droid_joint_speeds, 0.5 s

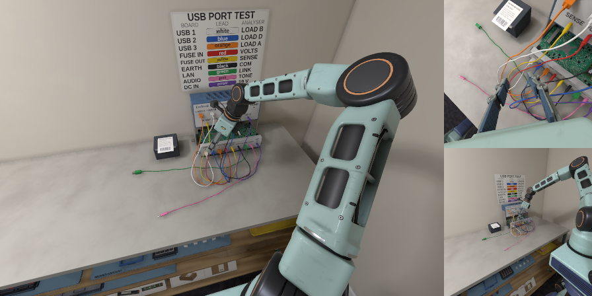R joints 52 48 61 98 -29 42 -40, 604 4 1025, 26 34 -91, 80 -59 1, 50. Torso joints 412. Base. Camera 1 115 1555, 72 -18 -67, -24 -97 0

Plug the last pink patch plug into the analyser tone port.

[-0.17, 0.15, 0.13, 0.37, -0.20, -0.07, -0.35, 0.64, 0.001, 0.000, 0.000, 0.000]
